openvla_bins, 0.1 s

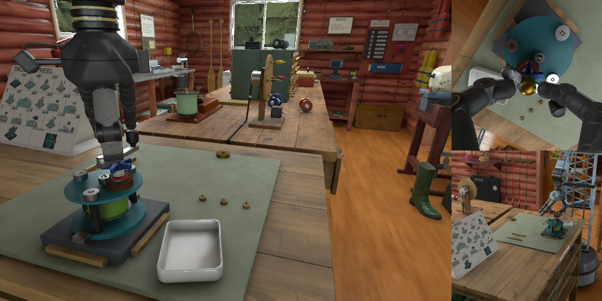R -178 0 435, -1 93 36, -35 -34 87, 27, tips 0 -27 158, 30 125 157, 0 24 160, -30 123 159. Camera 1223, 1 -93 -35

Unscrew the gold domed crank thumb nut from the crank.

129 128 128 127 165 142 44 128 128 128 128 128 128 128 128 128 128 128 128
